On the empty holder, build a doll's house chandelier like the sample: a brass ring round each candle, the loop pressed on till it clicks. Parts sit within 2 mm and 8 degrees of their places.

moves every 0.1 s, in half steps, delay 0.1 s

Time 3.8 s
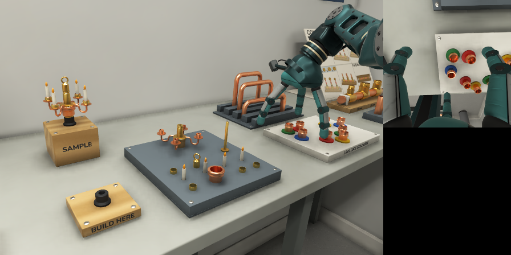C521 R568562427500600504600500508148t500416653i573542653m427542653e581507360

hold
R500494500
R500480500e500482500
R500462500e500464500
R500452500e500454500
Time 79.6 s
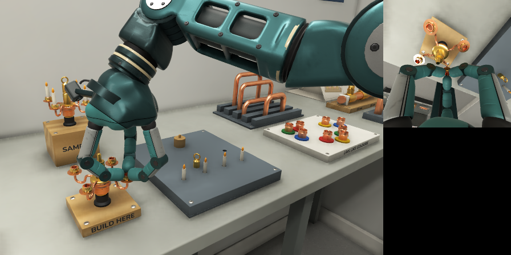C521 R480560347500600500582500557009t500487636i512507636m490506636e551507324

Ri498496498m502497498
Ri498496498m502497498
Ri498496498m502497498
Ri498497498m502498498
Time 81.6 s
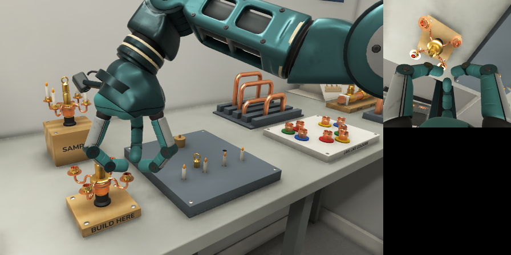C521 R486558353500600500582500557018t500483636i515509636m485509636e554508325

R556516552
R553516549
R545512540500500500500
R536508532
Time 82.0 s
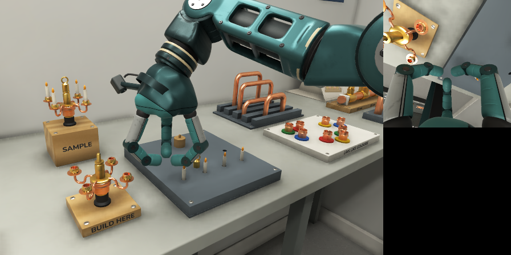C521 R497561363500600500582500557018t500483636i515509636m485509636e559509327

R525506523
R516504515
hold
R501500501
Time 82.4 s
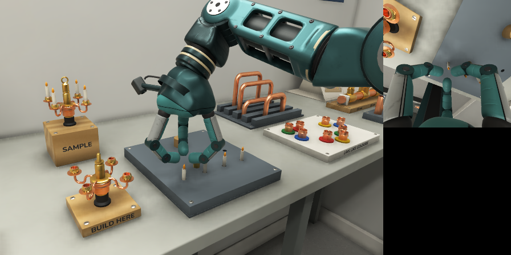C521 R501562366500600500582500557018t500483636i515509636m485509636e560509328

hold
hold
R499510501
R499520501
R499528501
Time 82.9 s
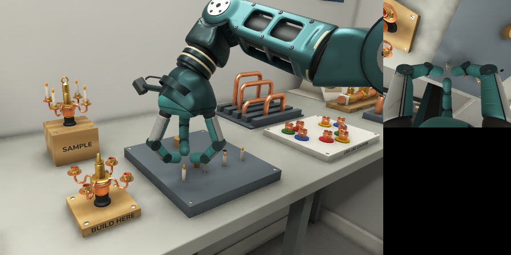C521 R501564366500600500582500557018t500483636i515509636m485509636e560509328

R499530499
R499526499
R500520500
R500512500
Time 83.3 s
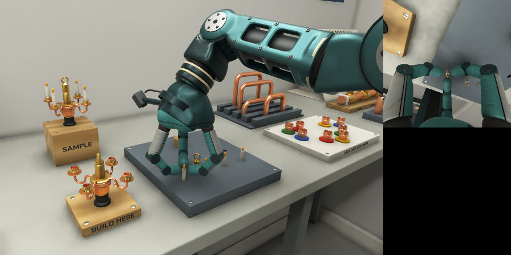C521 R501569366500600500582500557018t500483636i515509636m485509636e560509328

R500506500
R500504500
hold
R500500500
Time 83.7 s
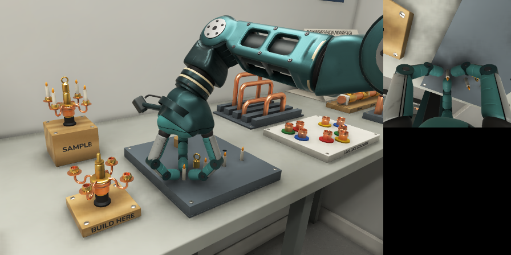C521 R501570366500600500582500557018t500483636i515509636m485509636e560509328

hold
Rt500503500i498499500m502499500
Rt500505500i496498500m504498500
hold
Rt500504500i496498500m504498500
Rt500504500i496498500m504498500
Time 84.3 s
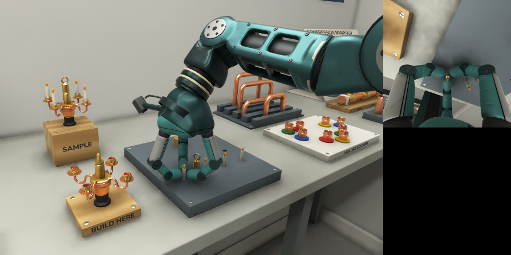C521 R501570366500600500582500557009t500488636i511507636m488507636e560509328

Rt500504500i496498500m504498500
Rt500504500i496498500m504498500
Rt500500499i499499499m501499499
Rt500501498i497498497m504498497
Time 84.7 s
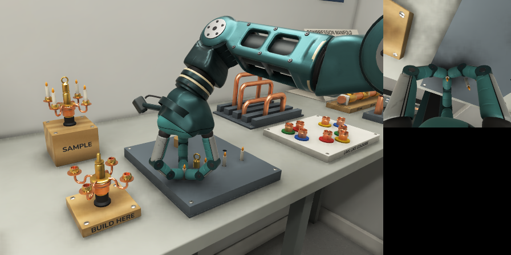C521 R501570366500600500582500557004t500491637i509505637m491505637e560509328

Rt500502497i495497495m505497495
Ri496498496
Ri496498497m504498497
hold
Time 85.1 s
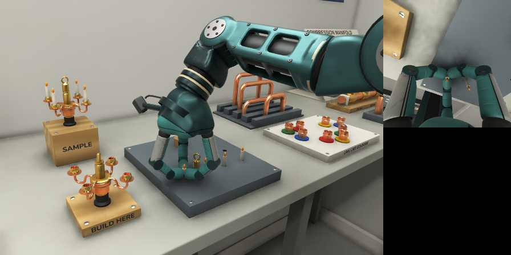C521 R501570366500600500582500557003t500491635i509505635m491505635e560509328

Rt500502499
hold
R500498500
R500490500
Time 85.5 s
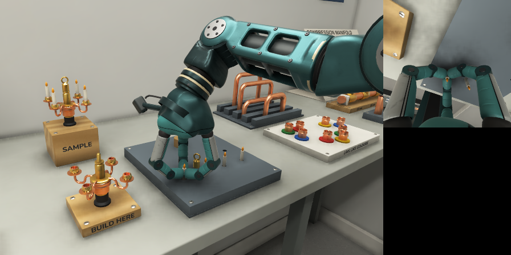C521 R501570366500600500582500557003t500491635i509505635m491505635e560509328

R499480499
R493474493500498500500
R482470484500496500500
R466464472500492500500
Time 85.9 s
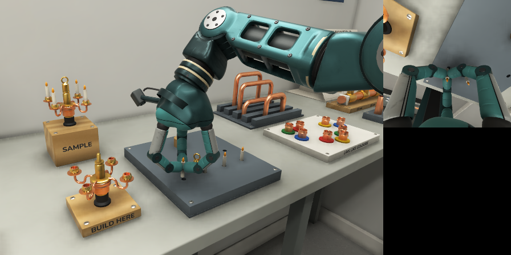C521 R498564364500600500581500559003t500491635i509505635m491505635e559509327

R454460462500486500500
R440456450500482500500
R431454442500480500500
R427456438500480500500
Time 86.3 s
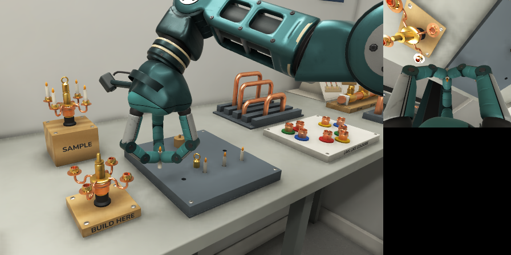C521 R485555353500600501572500569003t500491635i509505635m491505635e553507327

R428462439499480499500
R434474444497482500500
R442484451499484501500
R452500460499488501500
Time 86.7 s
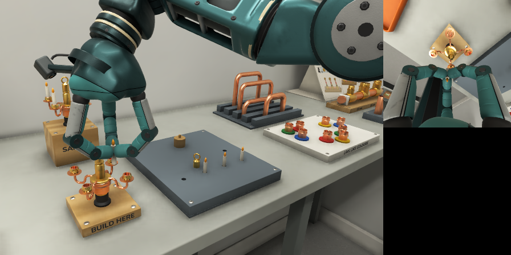C521 R472550342500600500563500578003t500491635i509505635m491505635e542503326

R466510469500490500500
R481516483
R491516492
R497510497
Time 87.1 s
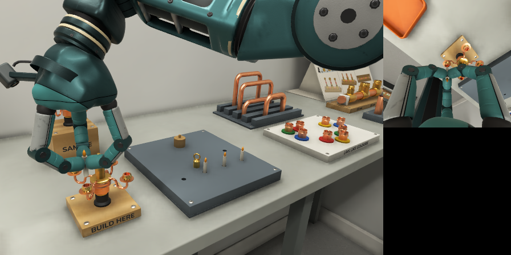C521 R468553338501600500560499580003t500491635i509505635m491505635e539501325

hold
hold
R501504501
R501508501
R501508499
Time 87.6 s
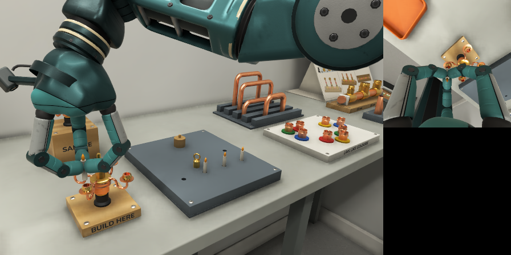C521 R468554338500600500560500580003t500491635i509505635m491505635e539502325

R501506499
R500506500
R500508500
R500508500
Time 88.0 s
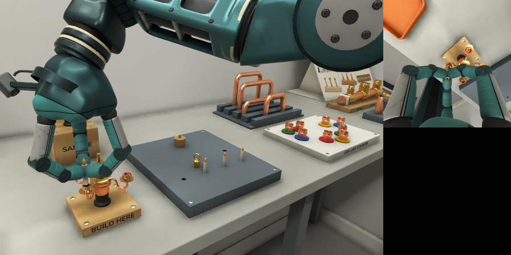C521 R468555338500600500560500580003t500491635i509505635m491505635e539502325

R500508500
R500506500
R500506500
R500506500
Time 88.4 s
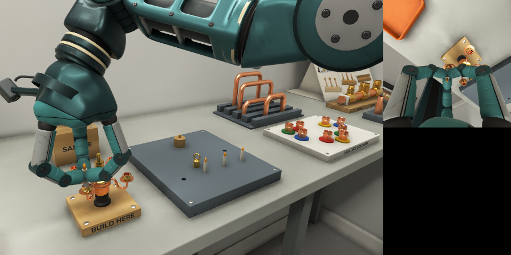C521 R468557338500600500560500580003t500491635i509505635m491505635e539502325

hold
R500502500i497497498m503497498
hold
hold
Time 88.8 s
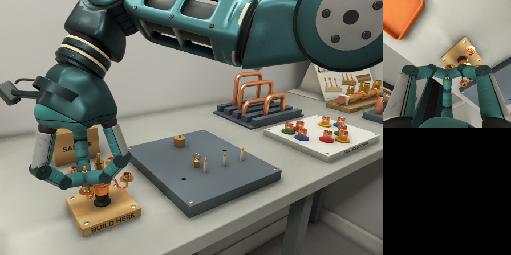C521 R468558338500600500560500580003t500491635i509505635m491505636e539502325

hold
Rt500501500i498498499m502498499
Rt500500499i499500500m501500500
Rt500499500i501500500m499500500
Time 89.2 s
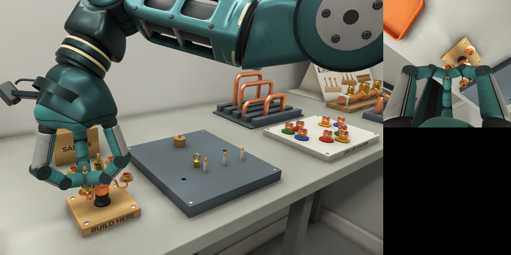C521 R468558338500600500560500580004t500490635i509505636m491505636e539502325

Rt500498500i502501500m498501500
Rt500498500i502501499m498501499
Rt500497500i503502500m497502500
Rt500495500i504503500m496503500
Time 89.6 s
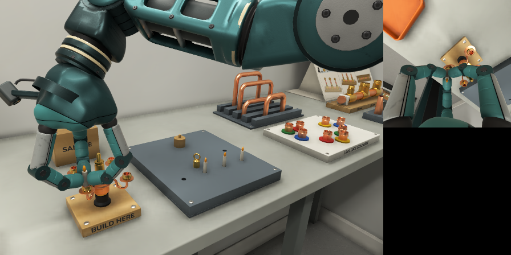C521 R468558338500600500560500580010t500487636i512507636m488507636e539502325

Rt500495501i504502501
hold
hold
R500498500t500499500
hold
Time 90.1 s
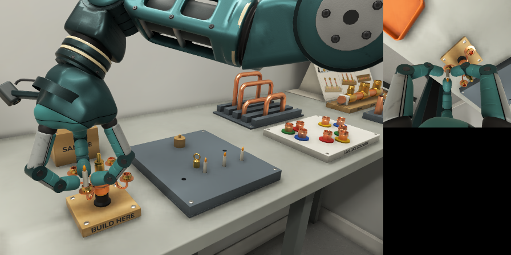C521 R468558338500600500560500580017t500483636i515508636m485509636e539502325

R500492500
R501482501
R501472501
R503464503
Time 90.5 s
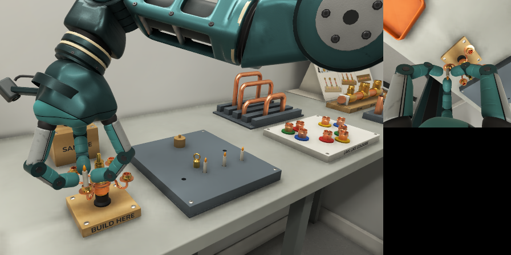C521 R468555338500600500560500580018t500482636i515508636m485509636e539502325

R510468509500502500500
R522482520500508500500m499500500
R539500532500518500500
R554510542500526500500
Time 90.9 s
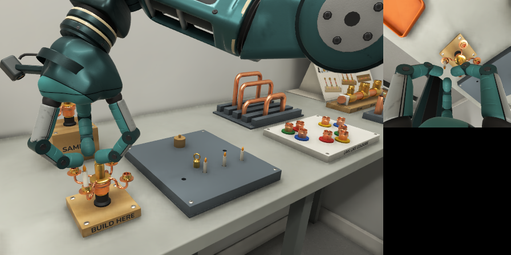C521 R472550341500600500564500577018t500482636i515508636m485509636e543503326

R563518550500532500500
R564522554500534500500
R566524556500536500500
R567524554500536500500
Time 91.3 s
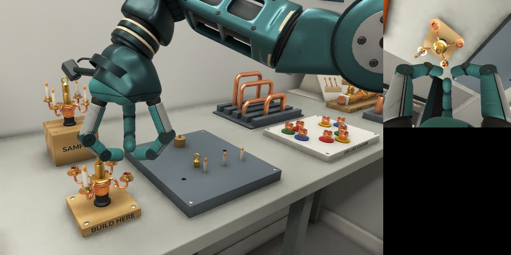C521 R485554352500600500580500560018t500482636i515508636m485509636e554508325

R567524554501536499500
R567524554501536499500
R564522551501534499500
R558518549500530500500
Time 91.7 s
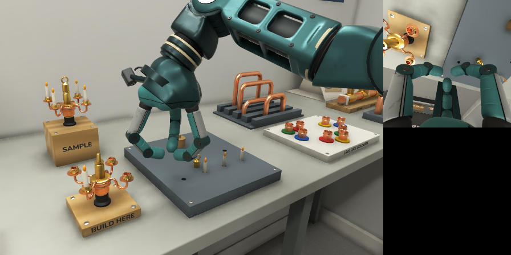C521 R499559363500600500593500537018t500482636i515508636m485509636e563510324

R551514542500526500500
R542510534501520499500
R531506525501514499500
R519502517
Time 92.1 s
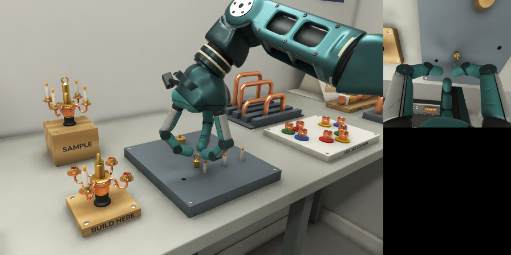C521 R510562372500600500598500519018t500482636i515508636m485509636e566511323

R510502509
hold
R501500501
hold
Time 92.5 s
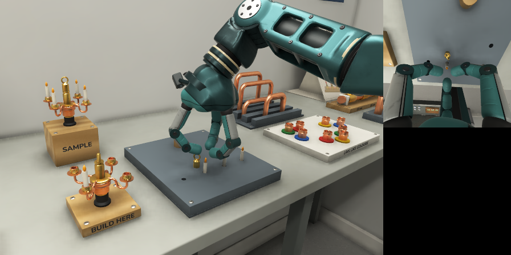C521 R511562374500600500598500519018t500482636i515508636m485509636e567511324

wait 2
R499510499
R496522499
R496530499
R497530500
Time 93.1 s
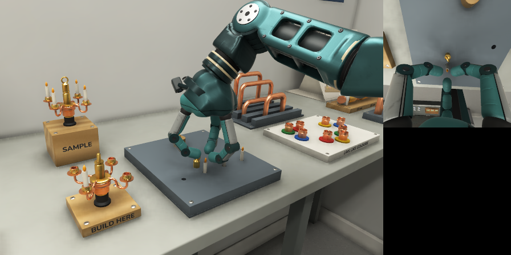C521 R511566374500600500598500519018t500482636i515508636m485509636e566511324

R500524500
R500518500
R501514499
R500508500
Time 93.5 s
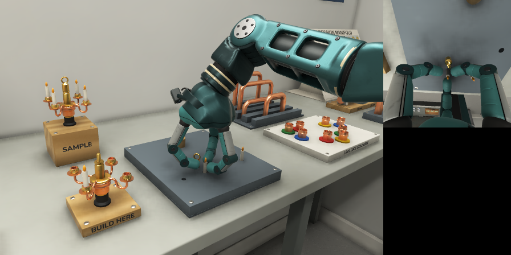C521 R510570374500600500598500519018t500482636i515508636m485509636e566511323

hold
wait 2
Rt500505500i496498500m504498500
hold
Rt500505500i496498500m504498500
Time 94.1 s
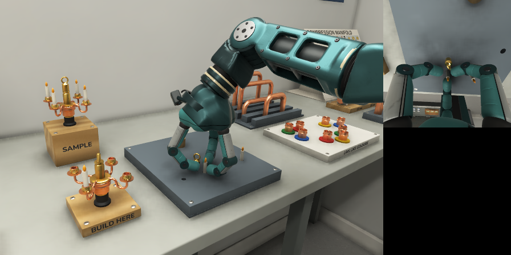C521 R510570374500600500598500519012t500486636i512507636m487508636e566511324

Rt500504500i496498500m504498500
Rt500504500i496498500m504498500
Rt500504500i496498500m504498500
Rt500499500i499500500m501500500
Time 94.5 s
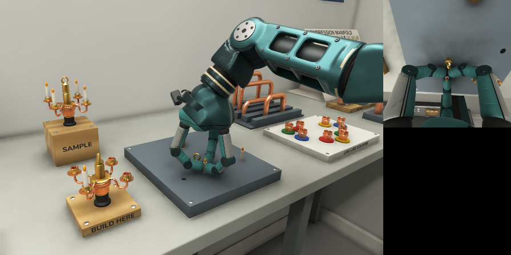C521 R510570374500600500598500519004t500490637i509505637m490506637e566511324

Rt500501498i497498497m503499497
Rt500503497i495497495m505497495
Rm505497496
Ri496498497
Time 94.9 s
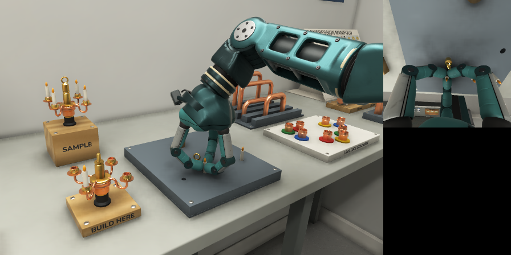C521 R510570374500600500598500519003t500490635i508505636m491505635e566511324

Rm504498498
hold
hold
R500490500
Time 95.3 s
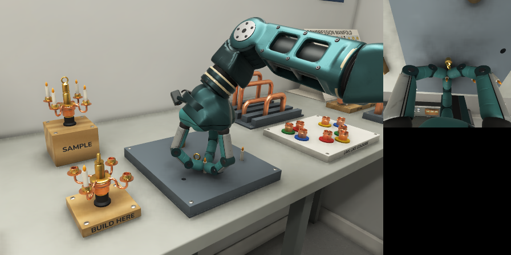C521 R510570374500600500598500519003t500490635i508505636m491505636e566511324

R500480500
R494470498
R485464492500498500500
R464460484500496500500
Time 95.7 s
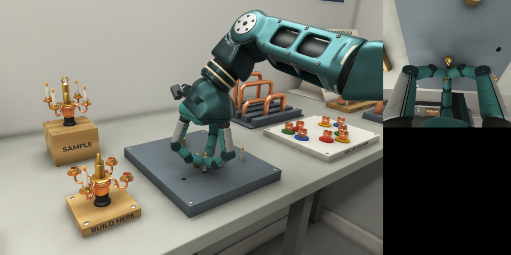C521 R510566373500600500598500519003t500490635i508505636m491505636e566511324

R445458475500492500500
R426460466500490500500
R414464461500490500500
R407468457500490500500
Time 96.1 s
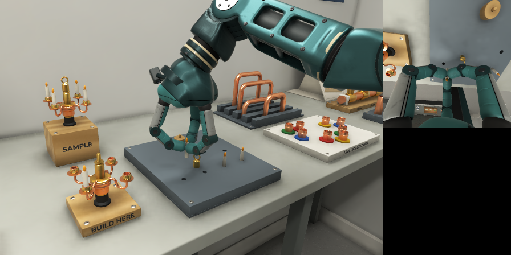C521 R497557367500600500597500525003t500490635i508505636m491505636e559509326

R407474457500488500500
R407478457499488501500
R408484459499488501500
R416490463499490501500
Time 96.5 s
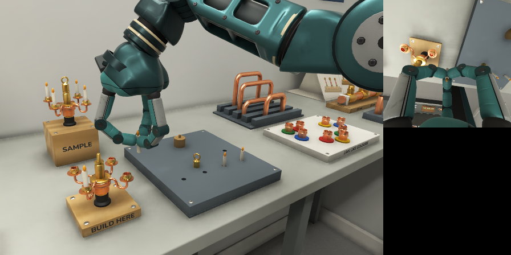C521 R477552358500600500594500533003t500490635i508505636m491505636e546504328

R426496466500492500500
R442504472500494500500
R455508479500494503500
R469510486
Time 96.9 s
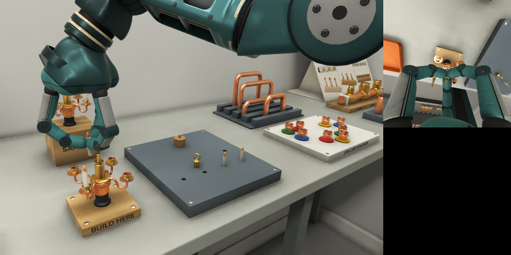C521 R463552352501600500592499538003t500490635i508505636m491505636e537500328

R483510493
hold
R499502499
hold
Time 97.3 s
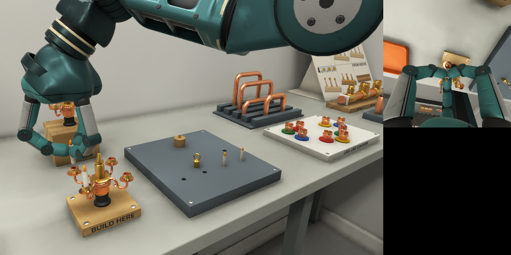C521 R459554350500600500592500539003t500490635i508505636m491505636e535499328

R500500500
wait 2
R499502501
R497506503
R499506501
R499506501
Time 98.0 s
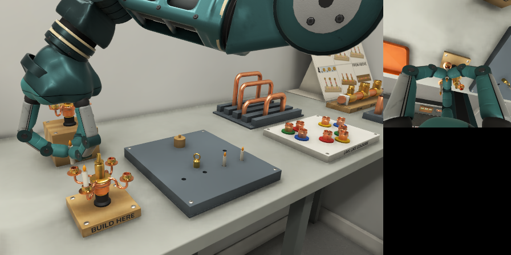C521 R459554350500600500592500539003t500490635i508505636m491505636e535499329

R500506500
R500506500
R500506500
R500508500
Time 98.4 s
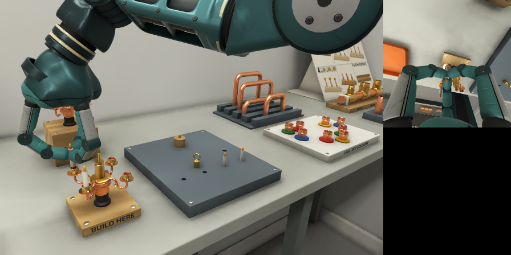C521 R459556351500600500592500539003t500490635i508505636m491505636e535499329

R500508500
R500508500
R500506500
hold
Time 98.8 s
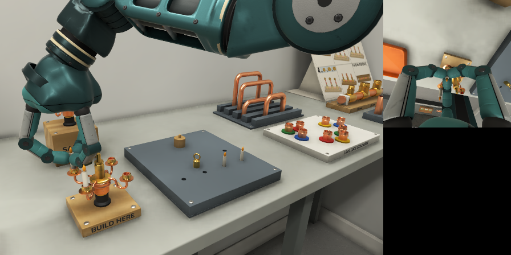C521 R459558351500600500592500539003t500490635i508505636m491505636e535499329

hold
R500500500
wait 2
Rt500501499i498498499m502498499
Rt500499500i499500500m501500500
Ri501500500m499500500
Rt500498500i502501500m498501500
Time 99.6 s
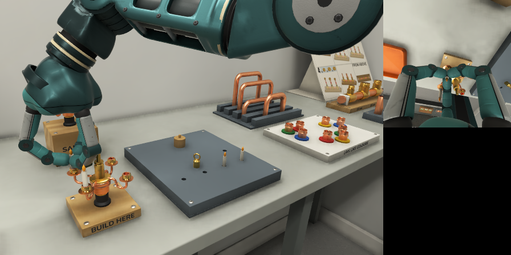C521 R459558351500600500592500539005t500489636i509505636m491505636e535499329

Ri502501499m498501499
Rt500497500i503502500m497502500
Rt500495500i505503500m496503500
hold
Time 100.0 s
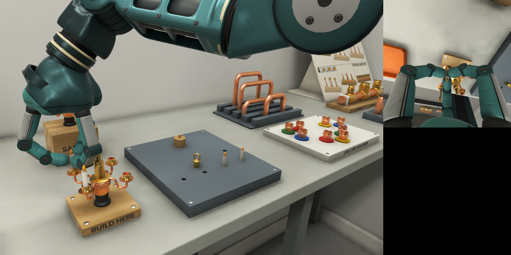C521 R459558351500600500592500539012t500486636i512507636m487507636e535499329

Rt500497501
hold
Rm499501501
R500498500t500499500
R500492500
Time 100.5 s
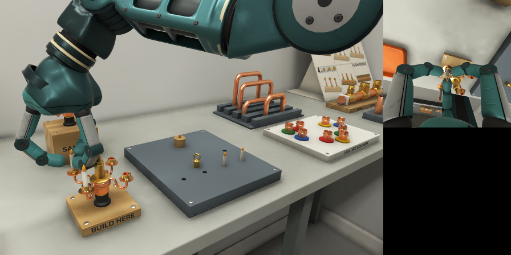C521 R459558351500600500592500539018t500483637i515509636m485509636e535499329

R500480500
R503470500
R506464502
R519472509
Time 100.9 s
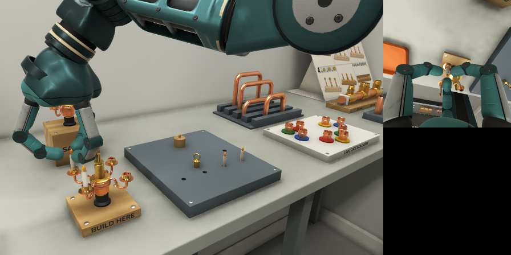C521 R459552351499600500592500539019t500482637i515509636m485509637e535499329

R538486520500502500500
R559500530499506499500
R575508539499508499500
R588514546501508499500
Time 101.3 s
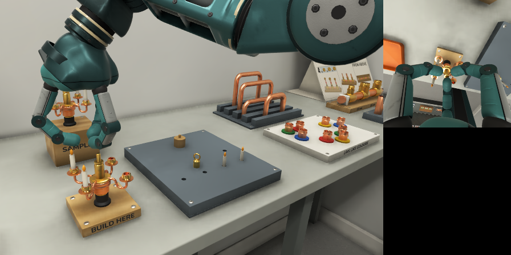C521 R468550355500600500593500537019t500482637i515509636m485509637e543503329

R595518549501508499500
R597522551500508500500
R597522551500508500500
R597522551501510499500
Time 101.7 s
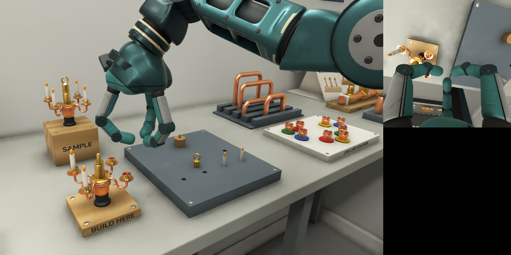C521 R491555367499600500595501530019t500482637i515509636m485509637e556508328

R594520551500510497500
R597520551500508497500
R595520549500508500500
R589518547500508500500
